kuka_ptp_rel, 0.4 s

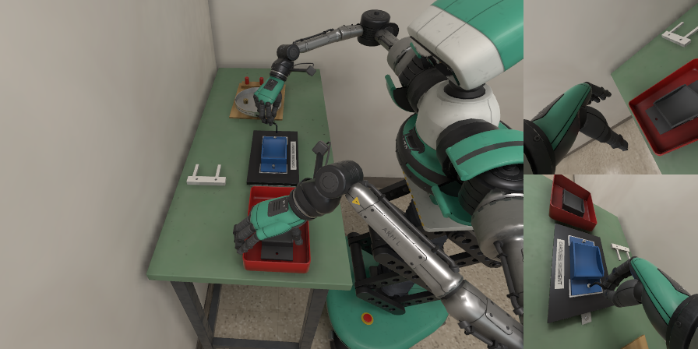R joints 123 77 -115 111 114 -49 -31, 491 -238 93, 4 6 -100, 55 83 7, 0, tips 16 38 125, 24 54 125, 7 53 126, -10 43 56, -22 41 51. L joints 93 83 -67 129 73 -78 46, 464 279 169, 0 1 -100, -100 1 0, 96, tips 15 10 124, 21 -102 125, 4 -104 125, -12 -104 121, -28 -102 104. Torso joints 211. Base. Camera 448 622 695, 6 -70 -71, -100 -7 -2

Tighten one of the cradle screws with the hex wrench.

R: PTP_REL {A1 -11.01, A2 -18.99, A3 9.51, A4 -23.57, A5 20.09, A6 -29.36, A7 -48.98}
R: SET_thumb({thumb_x 0.5, thumb_y 1.0, thumb_z -1.5})
R: SET_index({index_x 0.4, index_y 1.0, index_z 1.1})
L: PTP_REL {A1 0.01, A2 0.08, A3 0.02, A4 0.06, A5 0.03, A6 0.02, A7 -0.01}
